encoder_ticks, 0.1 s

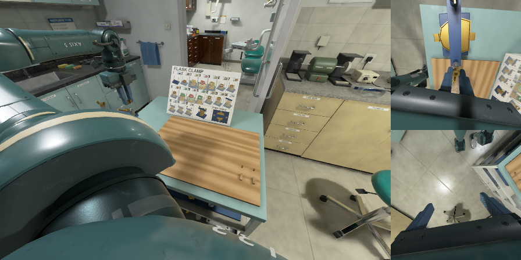R joints -20 138 36 111 -46 80 -139, 384 -244 326, 0 0 -100, 0 100 0, 110. L joints 53 124 -59 95 -70 87 87, 194 635 242, 0 0 -100, 93 36 0, 16. Torso joints 438. Base. Head 50 40. Camera 83 65 515, 49 59 -65, 77 -64 0
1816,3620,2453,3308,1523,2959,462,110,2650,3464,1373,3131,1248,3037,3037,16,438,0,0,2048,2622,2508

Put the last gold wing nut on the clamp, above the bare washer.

1817,3620,2453,3308,1523,2959,462,110,2652,3463,1361,3135,1246,3027,3036,8,438,0,0,2048,2621,2508
